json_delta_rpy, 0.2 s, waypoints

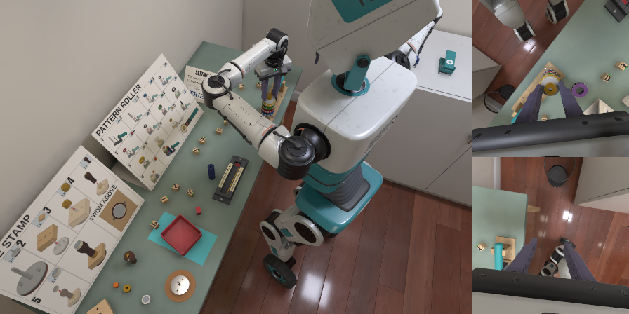R 325 -360 968, 0 0 -100, -92 -39 0, 62. L 386 -79 936, 0 0 -100, 34 94 0, 39. Base. Camera -157 666 1859, 39 -39 -83, -71 -70 0

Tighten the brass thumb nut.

{"left": {"rotation": {"roll": 0.0, "pitch": 0.0, "yaw": 25.5}}}
